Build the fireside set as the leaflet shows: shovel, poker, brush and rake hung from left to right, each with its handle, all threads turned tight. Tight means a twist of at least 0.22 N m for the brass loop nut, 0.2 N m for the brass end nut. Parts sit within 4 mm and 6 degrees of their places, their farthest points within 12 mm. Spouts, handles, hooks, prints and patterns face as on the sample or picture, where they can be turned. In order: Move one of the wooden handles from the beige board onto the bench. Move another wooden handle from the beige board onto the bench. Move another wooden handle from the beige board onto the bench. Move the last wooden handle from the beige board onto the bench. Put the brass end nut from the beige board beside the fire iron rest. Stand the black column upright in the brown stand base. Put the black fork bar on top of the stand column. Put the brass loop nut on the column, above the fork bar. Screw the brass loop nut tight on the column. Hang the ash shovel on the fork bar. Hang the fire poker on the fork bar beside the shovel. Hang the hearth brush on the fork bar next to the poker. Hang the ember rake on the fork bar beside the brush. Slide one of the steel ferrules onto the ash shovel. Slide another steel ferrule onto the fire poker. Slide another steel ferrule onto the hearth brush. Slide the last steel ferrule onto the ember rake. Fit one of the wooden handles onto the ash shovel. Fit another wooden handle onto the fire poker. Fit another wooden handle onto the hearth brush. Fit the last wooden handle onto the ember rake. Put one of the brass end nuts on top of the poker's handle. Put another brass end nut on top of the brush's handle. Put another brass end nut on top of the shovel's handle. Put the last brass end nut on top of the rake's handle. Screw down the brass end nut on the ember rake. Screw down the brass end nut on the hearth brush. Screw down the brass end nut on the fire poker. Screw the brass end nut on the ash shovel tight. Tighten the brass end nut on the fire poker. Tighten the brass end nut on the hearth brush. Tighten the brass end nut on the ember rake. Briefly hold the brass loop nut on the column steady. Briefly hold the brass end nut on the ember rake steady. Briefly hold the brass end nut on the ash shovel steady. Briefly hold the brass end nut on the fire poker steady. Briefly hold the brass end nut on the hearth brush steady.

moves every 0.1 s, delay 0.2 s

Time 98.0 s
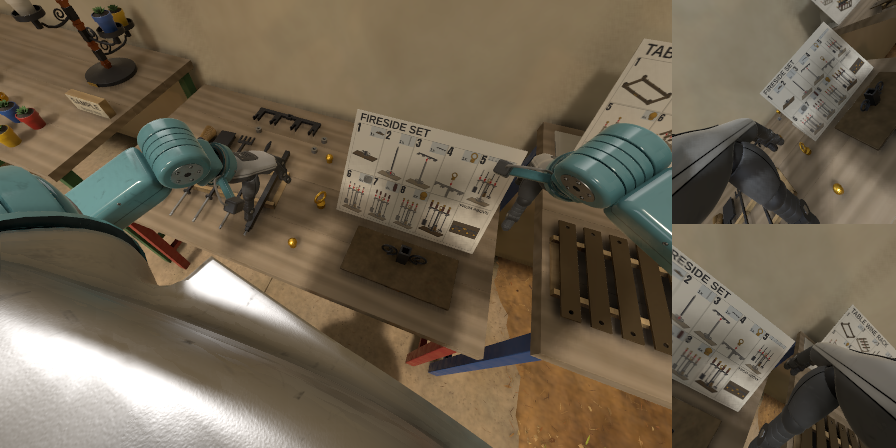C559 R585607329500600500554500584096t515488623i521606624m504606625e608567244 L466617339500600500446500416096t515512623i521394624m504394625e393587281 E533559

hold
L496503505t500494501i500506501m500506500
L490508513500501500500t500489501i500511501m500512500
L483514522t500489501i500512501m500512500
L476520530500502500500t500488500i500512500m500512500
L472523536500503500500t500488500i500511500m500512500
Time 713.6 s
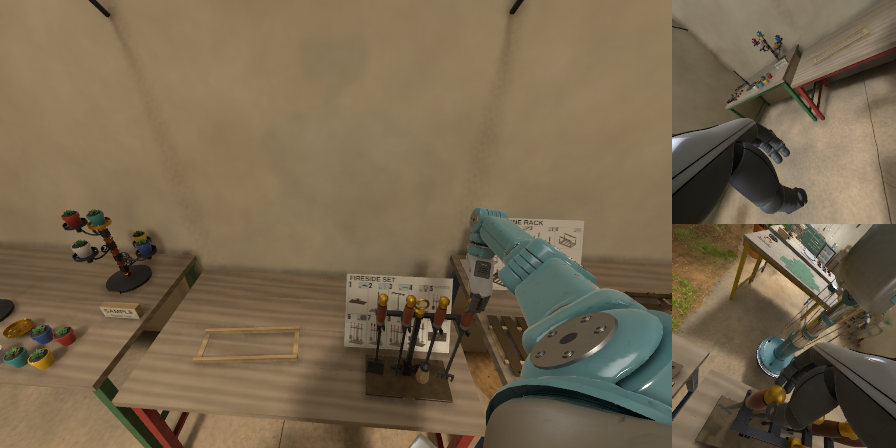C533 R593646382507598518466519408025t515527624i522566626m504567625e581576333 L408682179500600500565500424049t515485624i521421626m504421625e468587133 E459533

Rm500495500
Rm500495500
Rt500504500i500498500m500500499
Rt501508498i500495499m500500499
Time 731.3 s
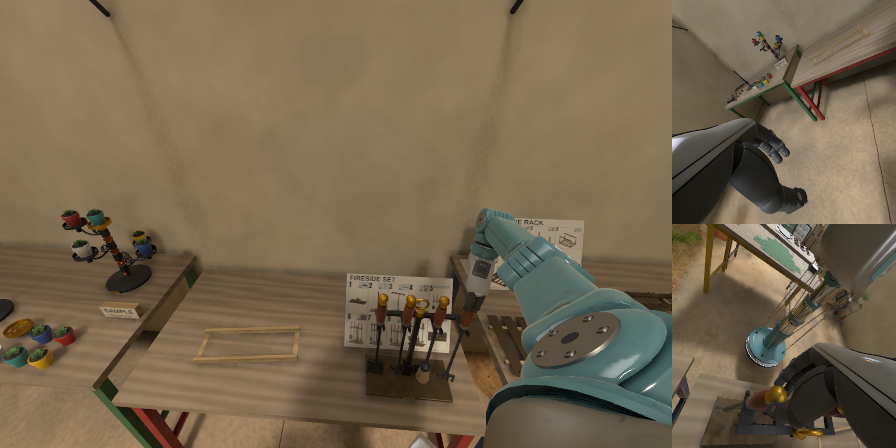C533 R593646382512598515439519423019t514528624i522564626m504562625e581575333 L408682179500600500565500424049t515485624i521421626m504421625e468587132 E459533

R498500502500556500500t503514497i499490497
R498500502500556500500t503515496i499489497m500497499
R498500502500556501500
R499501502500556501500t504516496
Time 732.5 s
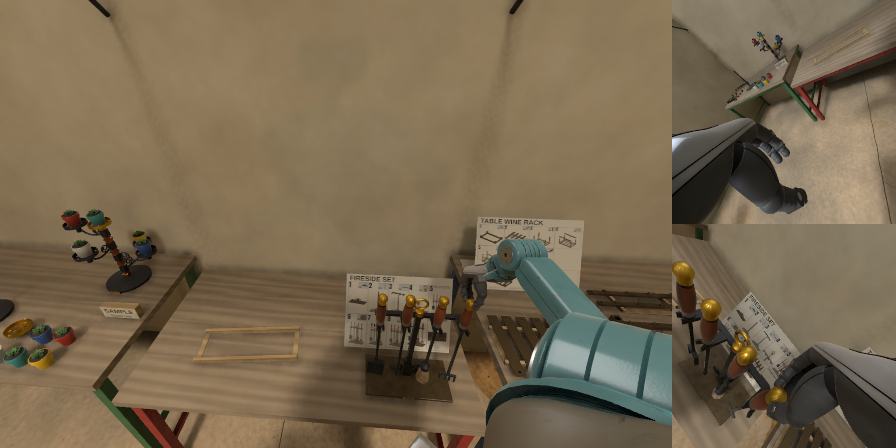C533 R593646383500598481498519598019t514528625i521563626m504562625e596596297 L408682179500600500565500424049t515485624i521421626m504421625e468587133 E459533

R500501500500556499500
R501501500499557500500
R500501499499557500500
R499501499499556500500
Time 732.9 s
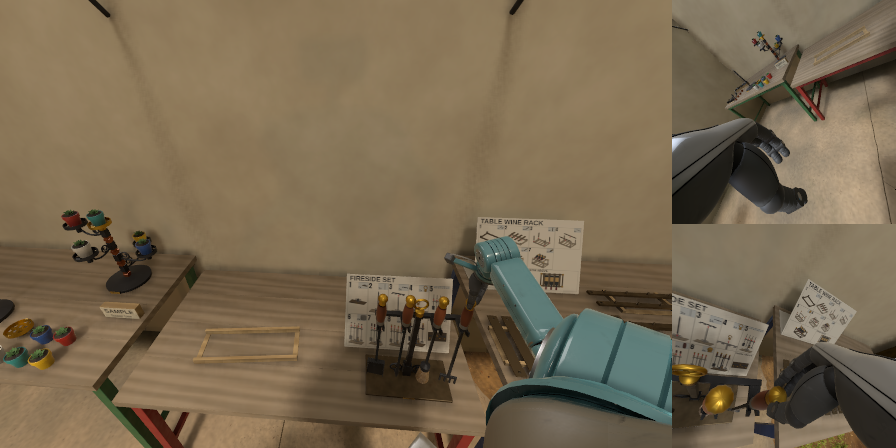C533 R593646384486598487570519569019t514528625i521563626m504562625e586604300 L408683179500600500565500424049t515485624i521421626m504421625e468587133 E459533

R499501498499552499500
R498501499498533499500
R498500499498513500500
hold
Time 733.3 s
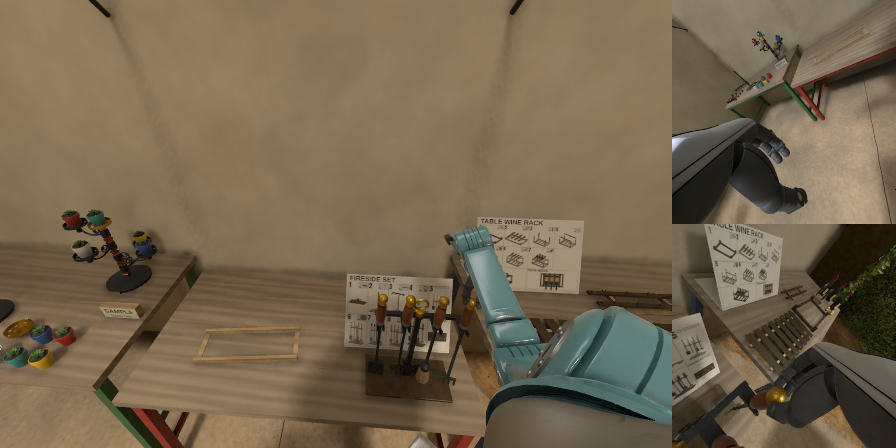C533 R594646384481598502598519497019t514528625i521563626m504561625e573606311 L408683179500600500565500424049t515485624i521421626m504421625e468587133 E459533

Rt505516496
hold
hold
R498501501e503499501
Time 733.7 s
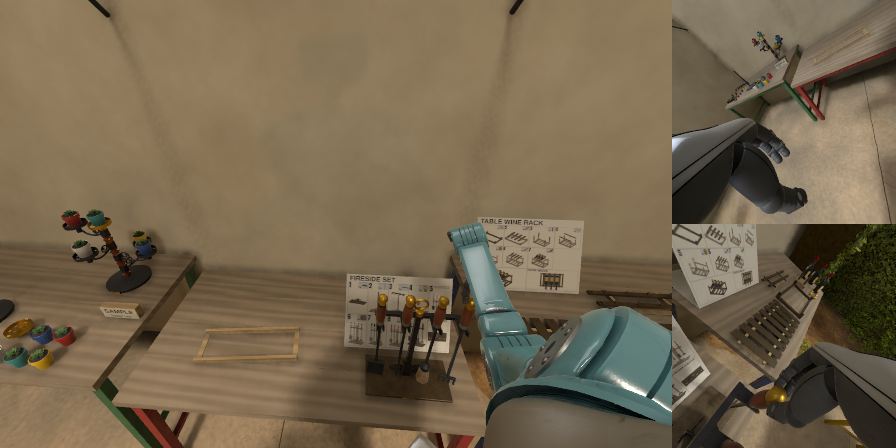C533 R594646383481598503597519486019t515528625i521563626m504561625e571605313 L408683179500600500565500424049t515485624i521421626m504421625e468587133 E459533

R498501502
hold
hold
hold
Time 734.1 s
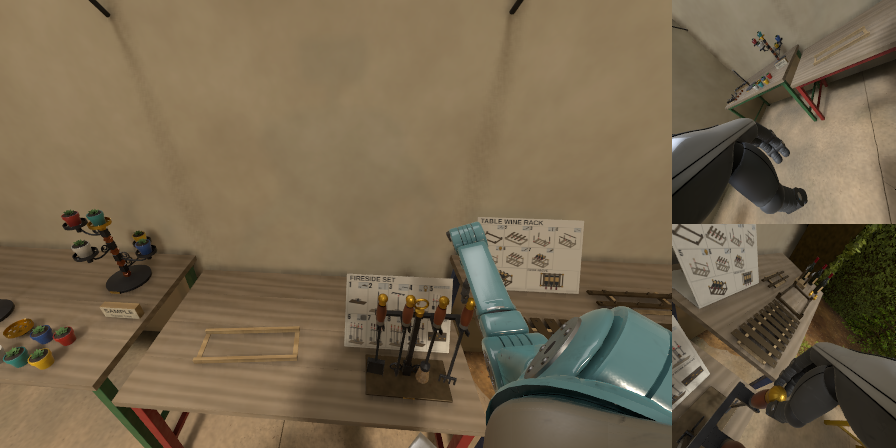C533 R594646384482598502597519486019t515529625i521563626m504561625e571604314 L408682179500600500565500424049t515485624i521421626m504421625e468587133 E459533

Rt504525491i499482493m500494498
R499501500500502500500t506537483i499474488m501490495
R499501500500513500500t507541480i498471487m501489495
R499501499500525501500
R499500499500530501500t504540480
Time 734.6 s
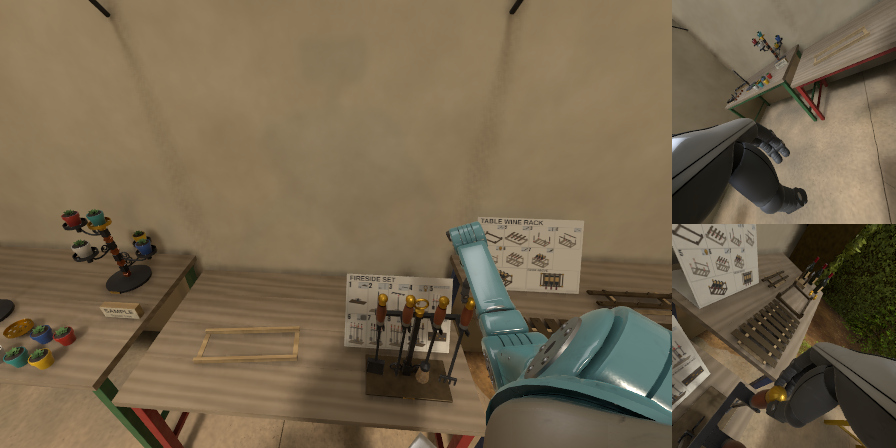C533 R593646384482598503597519485018t515529625i519564626m504561624e571604314 L408682179500600500565500424049t515485624i521421626m504421625e468587133 E459533

R499500499500532500500i498470486
R500500499500532500500
R500500499500532500500
R499500499500532500500
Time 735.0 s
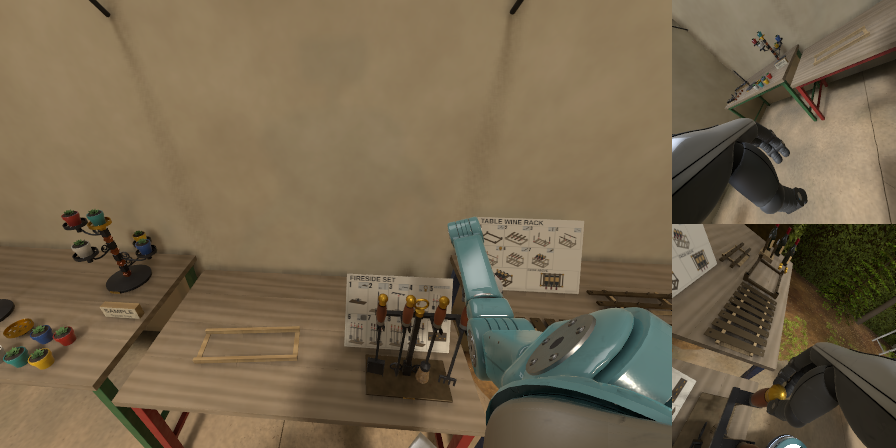C533 R593646383484598510583519448016t515531624i523563626m504560624e566601320 L408682179500600500565500424049t515485624i521421626m504421625e468587133 E459533

R499500499500532500500
R499500499500531500500
R499500499500531500500
R498500499500532500500
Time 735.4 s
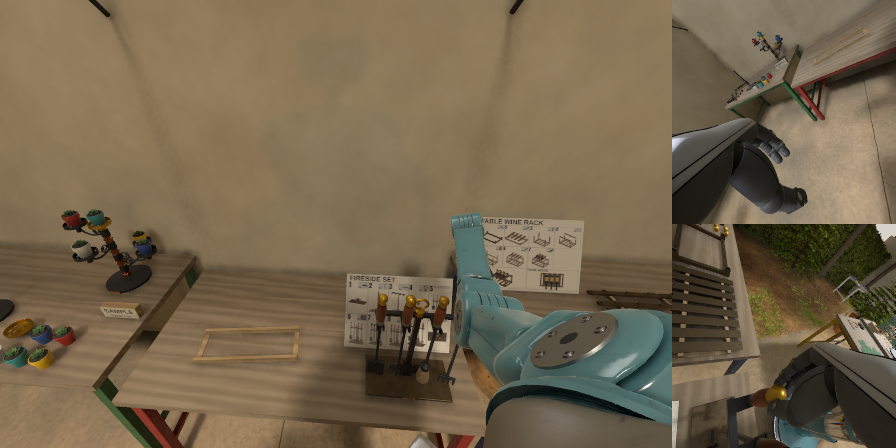C533 R594646383490598516551519416016t515531624i522564626m504561624e562595328 L408682179500600500565500424049t515485624i521421626m504421625e468587132 E459533

R498500499500530500500
R499500499500519500500
hold
Rt509539481
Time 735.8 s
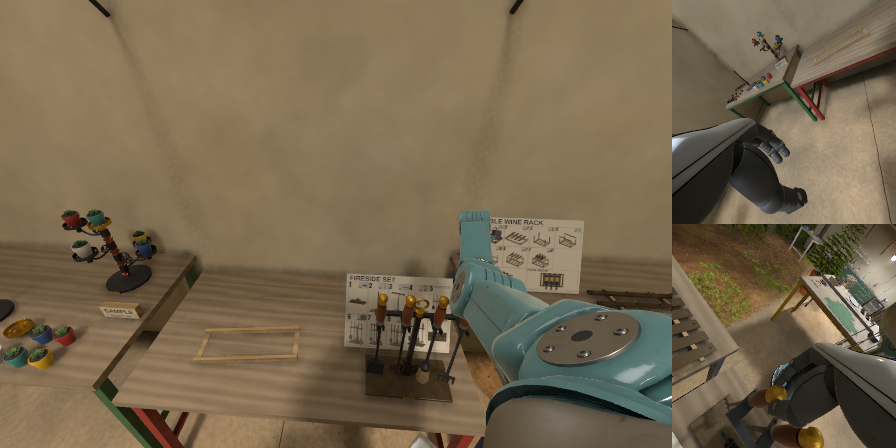C533 R593646383499598519509519402016t514531624i522564626m504561625e563587334 L408682179500600500565500424049t515485624i521421626m504421625e468587132 E459533

hold
Rt507530488i498477491m500491497
Rt502511497i499492498m500497499
Rt500499500i499500500m500501500
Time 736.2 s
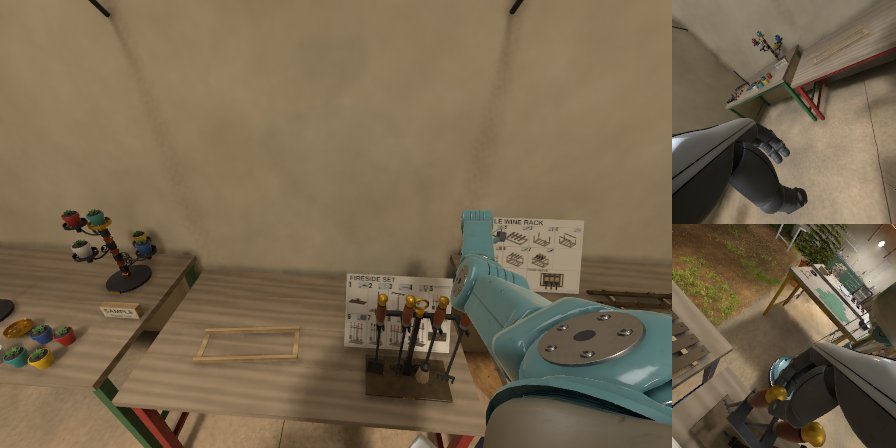C533 R593646383500598519503519402017t513531624i522564626m504561625e563586334 L408682179500600500565500424049t515485624i521421626m504421625e468587132 E459533

Rt500499500i499501500
Rt500499500i500502500m500502500
Rt500499500i500502500m500503500
Rt500495499i500505499m500506500
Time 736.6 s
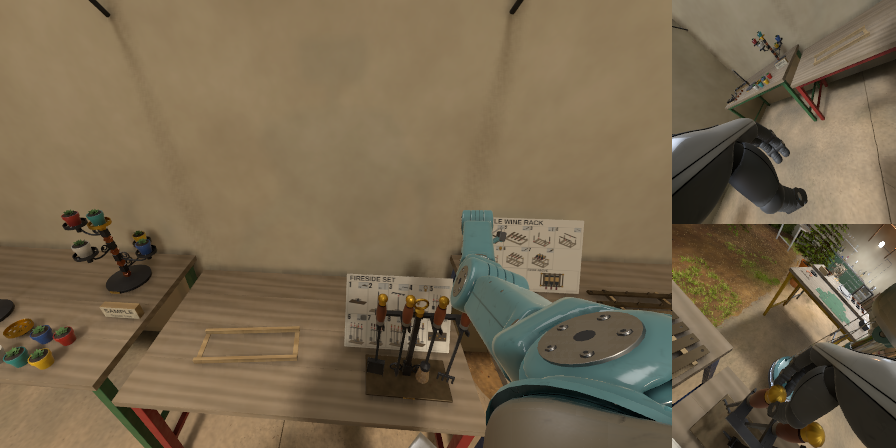C533 R593646383500598519503519402021t513528624i522566626m504563625e563586334 L408682179500600500565500424049t515485624i521421626m504421625e468587133 E459533

Rt501492500i499508499m500508500
Rt502494500i499505499m500506500
Ri499501500
Rt501500500
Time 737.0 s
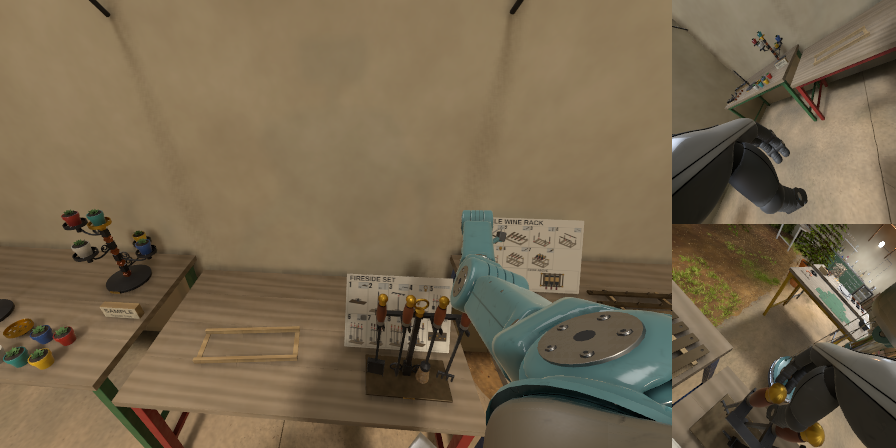C533 R593646383500598519503519402031t513524624i522571626m504569625e563586334 L408682179500600500565500424049t515485624i521421626m504421625e468587132 E459533

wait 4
R501500500
hold
hold
hold
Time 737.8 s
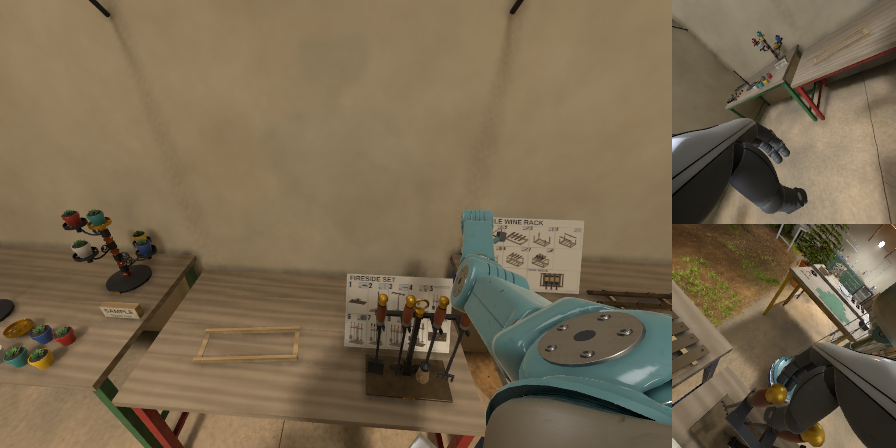C533 R594646383500598519503519402035t515522624i521572626m504572625e563586334 L408682179500600500565500424049t515485624i521421626m504421625e468587132 E459533

R500488501e494499502
R499480501500499500500m500501500e481496507
R494489501499493499500e475498506
R489504501498487498500e478504502
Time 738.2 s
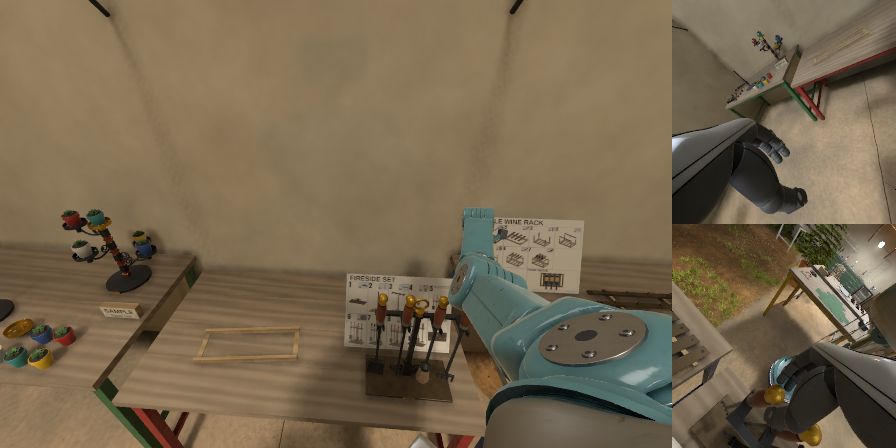C533 R594643383500598519503519402035t515522624i521572626m504572625e562586335 L408682179500600500565500424049t515485624i521421626m504421625e468587132 E459533

R490512500498483498500e483510496
R493512497499481498500e486517492
R496505493499481499500e486520487
R499496490499481500500e483519487
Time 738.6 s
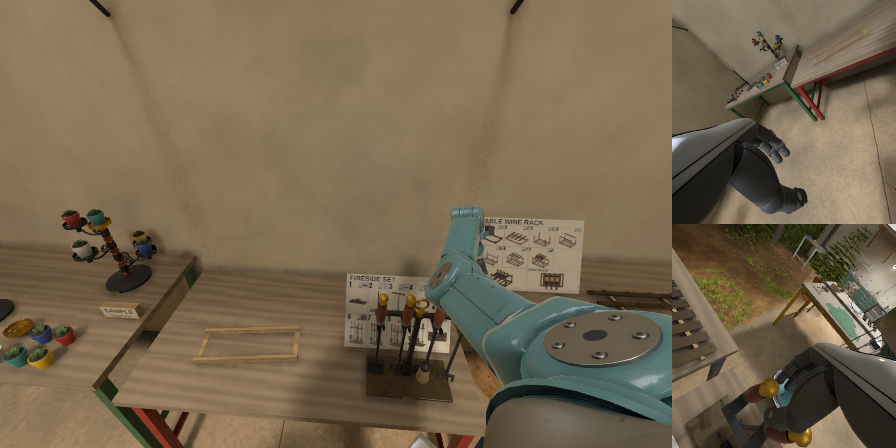C533 R590645383498599517523517404036t515522624i521572626m504573625e554587336 L408682179500600500565500424049t515485624i521421626m504421625e468587132 E459533

R501491489499481500500e481516488
R501491488499481500500e480513489
R502491488498481500500e480510490
R502491488498481500500e480508491
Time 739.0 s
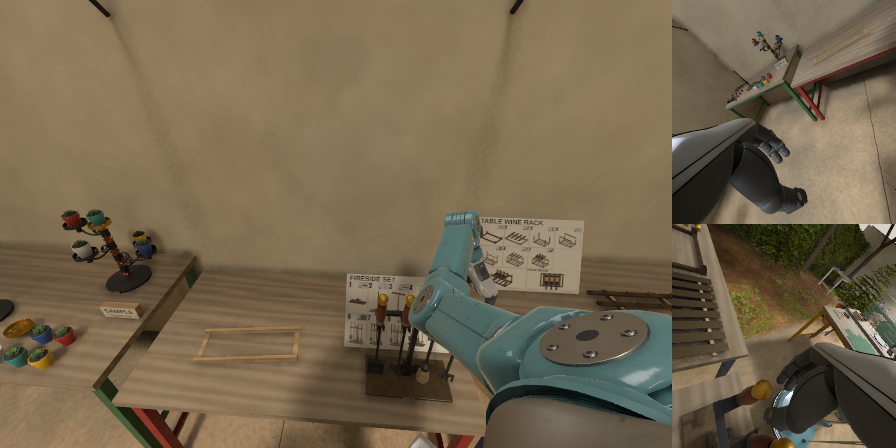C533 R590643379494599515549516414036t515522624i521572626m504573625e546595330 L408682179500600500565500424049t515485624i521421626m504421625e468587133 E459533

R501490489499481500500e479507492
R501490489499481500500e478505493
R501491488498481500500e479502494
R501491489498481500500e480501494
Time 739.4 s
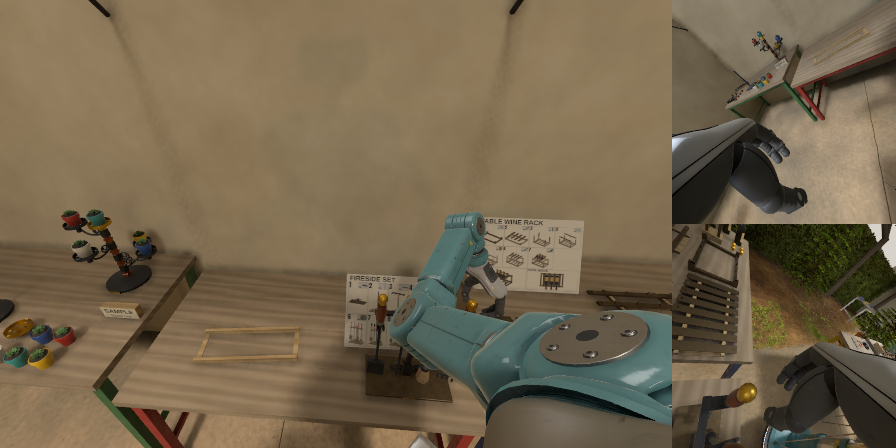C533 R590639374490599511571515431036t515522624i521572626m504573625e538599326 L408682179500600500565500424049t515485624i521421626m504421625e468587133 E459533

R501491490499481500500e485504492
R498492493499481500500
R489494505499482501500
R479497519500484502500
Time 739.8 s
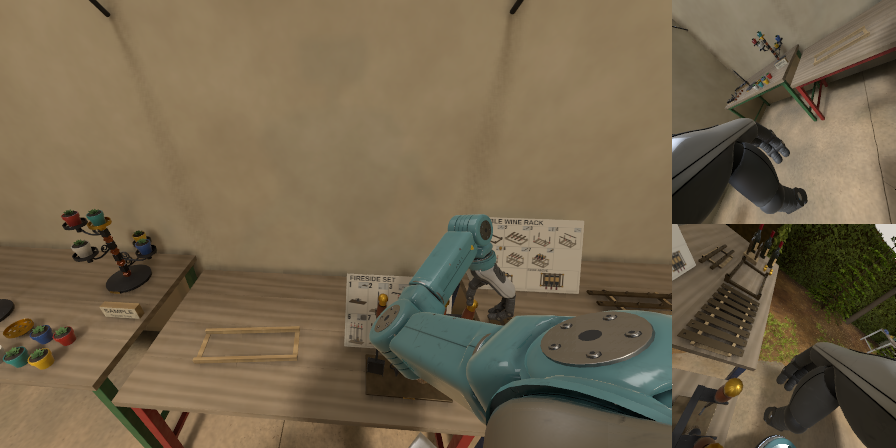C533 R591635369487599506587514453036t515522624i521572626m504573625e530600323 L408682179500600500565500424049t515485624i521421626m504421625e468587132 E459533

R472502531501488503500
R471504535502493503500
R477504530502497502500
R484503520502498501500
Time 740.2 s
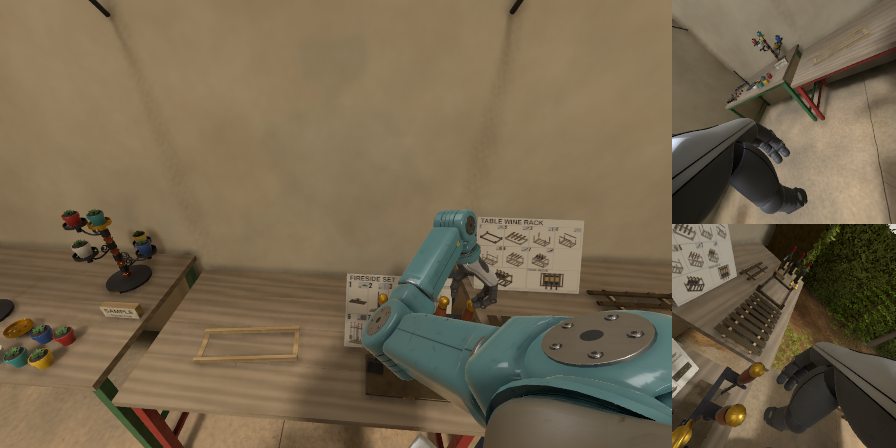C533 R581634378483599503594517472036t515522624i521572626m504573625e526600323 L408682179500600500565500424049t515485624i521421626m504421625e468587133 E459533

R492501510
R497500503
hold
hold
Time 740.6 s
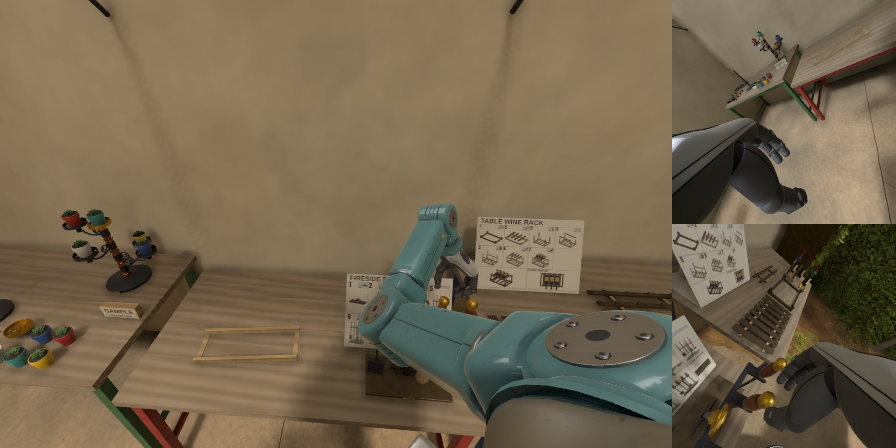C533 R575635385482598505595518475036t515522624i521572626m504573625e525596326 L408682179500600500565500424049t515485624i521421626m504421625e468587132 E459533

R498500502500477501500m500499500
R496500504500454501500
R496499503500445500500
R498499502500444500500
R498500502500444500500e520519483
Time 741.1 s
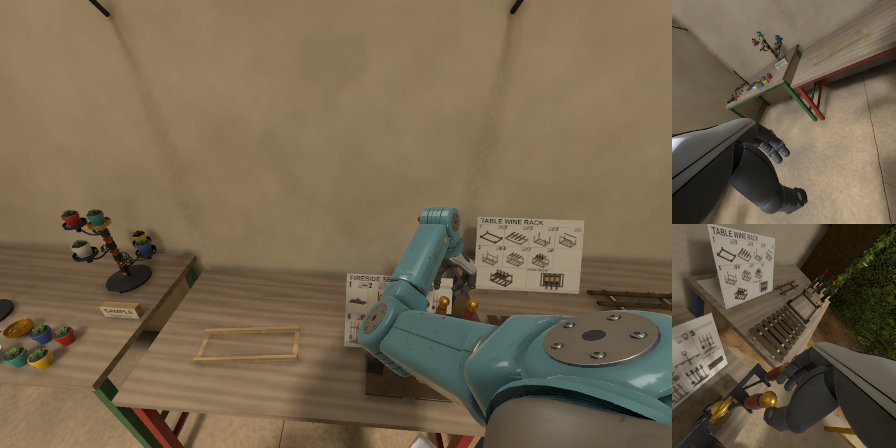C533 R574635386481598499598520506035t515522624i521572626m504572625e525600322 L408682179500600500565500424049t515485624i521421626m504421625e468587132 E459533

R499500501500444500500
R498500500500443500500
R498500500500443501500
R498500499500444501500
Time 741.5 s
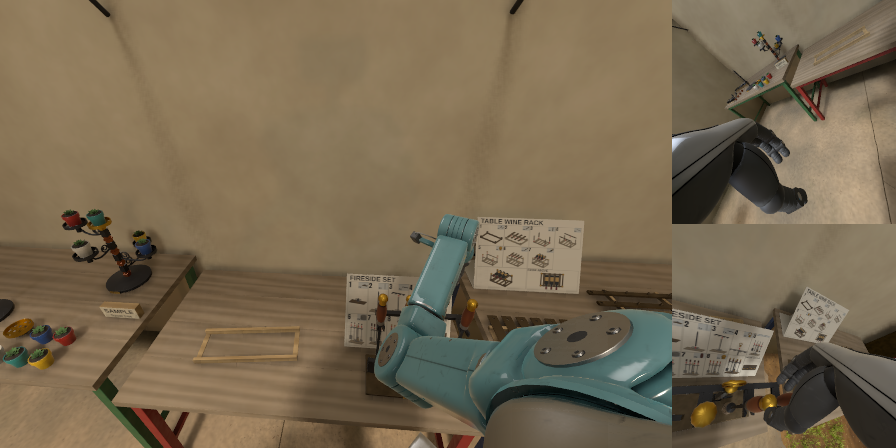C533 R574635386488598485563519575035t515522624i521572626m504572625e532607315 L408682179500600500565500424049t515485624i521421626m504421625e468587132 E459533

R498501499500444501500
R498501498500444501500
R499500498500444501500
R500500498500444501500
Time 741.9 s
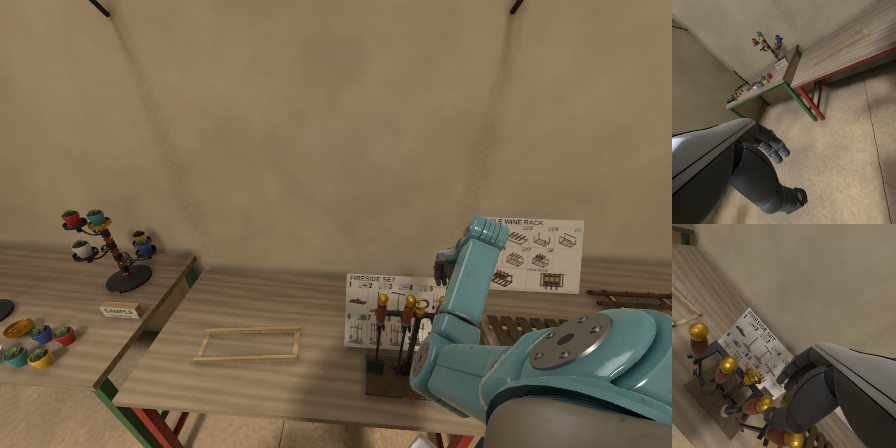C533 R573635386503598481487519597035t515522624i521572626m504572625e547609314 L408682179500600500565500424049t515485624i521421626m504421625e468587132 E459533

R500500497499444500500e531482514
R500500497499444500500
R500499498500444501500e533476514
R501500498500443501500e541471512
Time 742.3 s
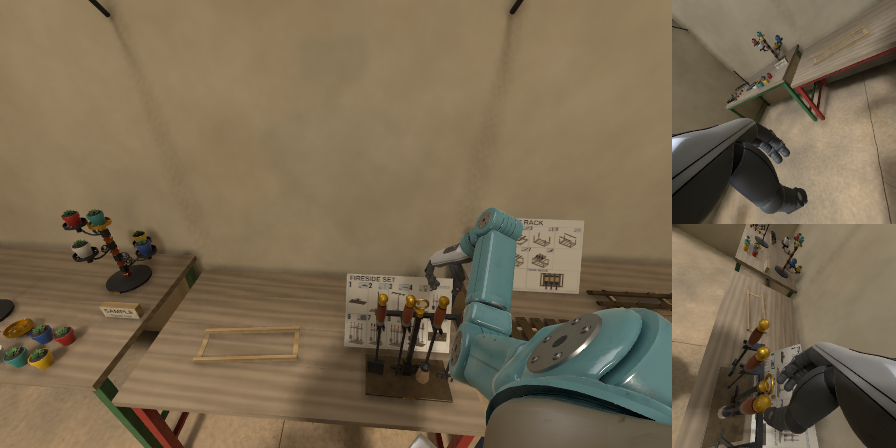C533 R573635385516598489420520556035t515522624i521572626m504572625e561605318 L408682179500600500565500424049t515485624i521421626m504421625e468587133 E459533

R502500497500444500500e540465512
R503500497500444500500e531461515
R502500498500444501500e520461518
R502500499500445501500e511465518
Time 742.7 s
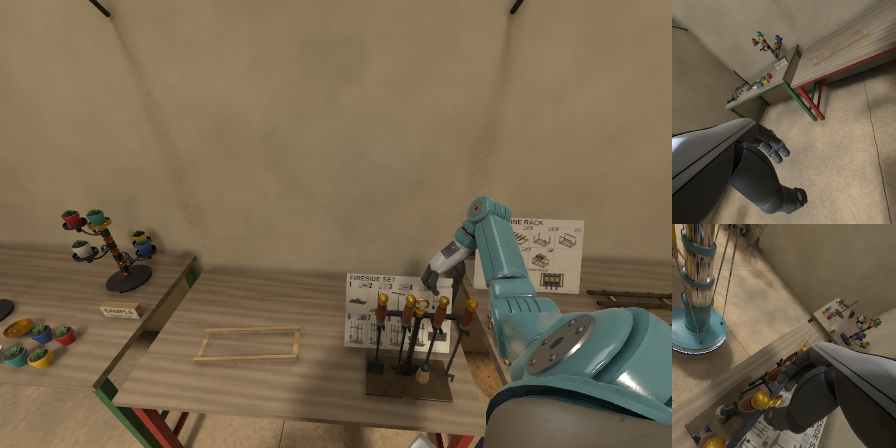C533 R573635385519598505404520478035t515522624i521572626m504572625e577592324 L408682179500600500565500424049t515485624i521421626m504421625e468587132 E459533

R503501499500448501500e504471515
R502508499500467500500e501483509
R501515499500488500500e499494505
R500519499500498500500
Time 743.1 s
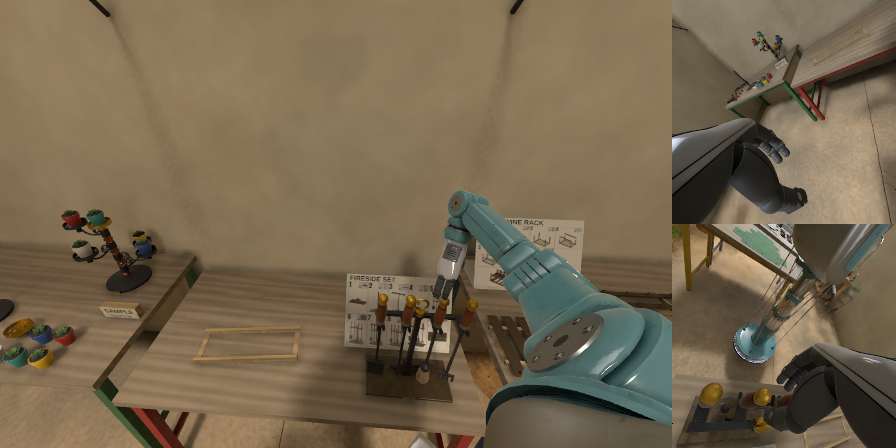C533 R574635385510598517449519416035t515522624i521572626m504572625e582578331 L408683179500600500565500424049t515485624i521421626m504421625e468587132 E459533

R500518500
R500516500
R500513500t500502500i500496500m500498500
R499508500t500505500i500494500m500495500
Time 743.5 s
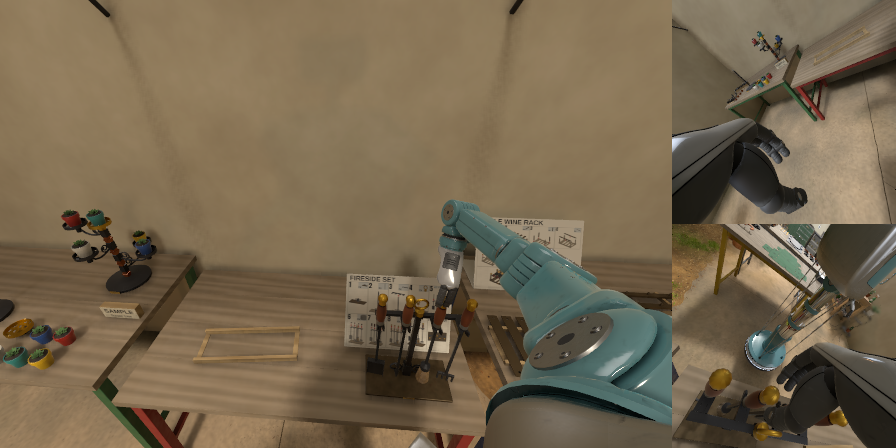C533 R574642384508598517458519411035t515522624i521572626m504572625e581577332 L408682179500600500565500424049t515485624i521421626m504421625e468587132 E459533

Ri500494500
Rt500504500i500494500m500495500
Rt500504500i500499499m500495500
Rt500504500m500495500
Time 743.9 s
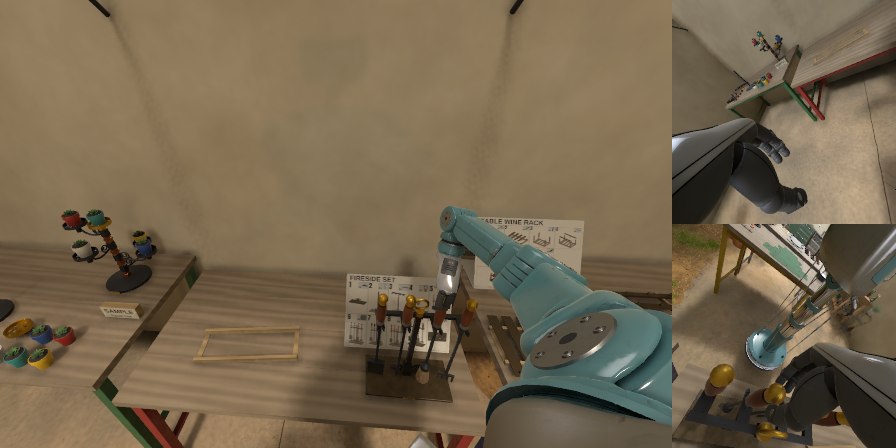C533 R574646384508598518458519411027t515525624i521567626m504568625e579578332 L408682179500600500565500424049t515485624i521421626m504421625e468587132 E459533

Rt500499500i500501500m500495500
Rm500495500
Ri499500500m500495500
Rm500495500
